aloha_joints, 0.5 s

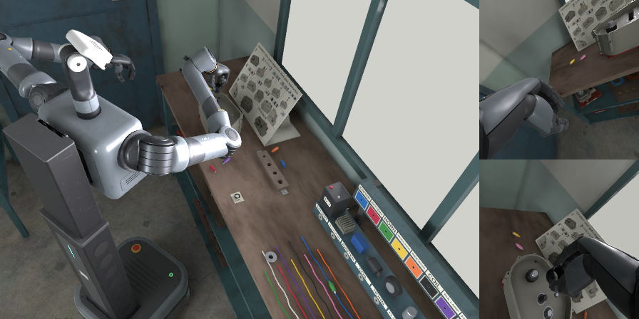R joints 59 24 -49 90 29 -88 61, 658 7 232, 0 1 -100, 100 -1 0, 26, tips 17 25 124, 25 67 125, 6 67 124, -14 43 56. L joints -31 104 9 123 70 -30 33, 500 397 174, 1 -1 -100, -98 17 -1, 22, tips 17 -27 124, 25 -66 124, 6 -66 125, -13 -40 66. Torso joints 687. Base. Camera -423 -834 1303, 56 36 -75, 59 -81 5
[-0.546, 1.809, 0.161, 2.140, 1.219, -0.523, 0.576, 0.23, 0.017, -0.027, 0.124, 0.025, -0.066, 0.124, 0.006, -0.066, 0.125, -0.013, -0.040, 0.066, 1.031, 0.412, -0.863, 1.570, 0.504, -1.539, 1.072, 0.27, 0.017, 0.025, 0.124, 0.025, 0.067, 0.125, 0.006, 0.067, 0.124, -0.014, 0.043, 0.056, 0.687, 0.000, 0.000, 0.000]

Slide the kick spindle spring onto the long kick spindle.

[-0.512, 1.878, 0.094, 2.126, 1.230, -0.463, 0.610, 0.24, 0.017, -0.027, 0.123, 0.026, -0.067, 0.124, 0.006, -0.066, 0.124, -0.013, -0.040, 0.066, 1.036, 0.405, -0.866, 1.548, 0.506, -1.528, 1.067, 0.11, 0.018, 0.039, 0.121, 0.024, 0.059, 0.123, 0.006, 0.061, 0.122, -0.013, 0.043, 0.056, 0.687, -0.077, 0.006, -0.163]
